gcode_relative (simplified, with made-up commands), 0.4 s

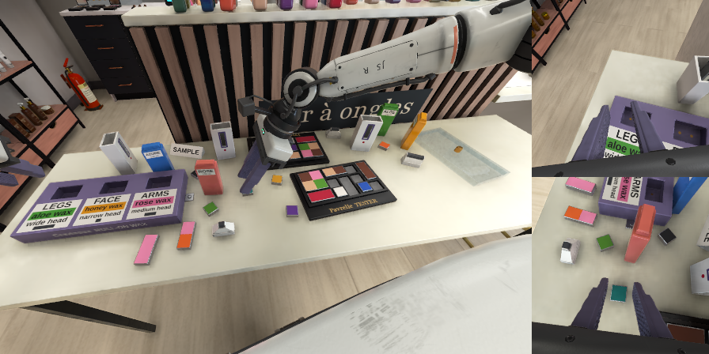R 472 -95 45, 8 46 -89, 98 -17 0, 41. L 591 353 117, 60 12 -79, 20 -98 0, 35. Base. Camera 143 -28 430, 62 -24 -74, -35 -94 0

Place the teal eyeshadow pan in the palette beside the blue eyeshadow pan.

T1 G91 G1 X0.1 Y-0.3 Z-17.9 A0.1 B0.4 C0.5 S41.0
